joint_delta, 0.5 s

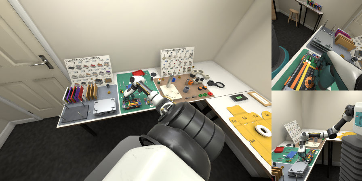R joints 13 36 80 72 -85 -58, 411 -360 813, -17 11 -98, 56 83 -1, 4, tips 18 33 106, 18 61 107, 6 43 75, -10 40 66, -22 39 60. Torso joints 405. Base. Head -47 49. Camera 48 -61 1505, 45 -48 -76, -73 -69 0

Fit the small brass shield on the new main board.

R493513527512494523501t500499501i499500502m500500500r500500500l500500499 B500500500
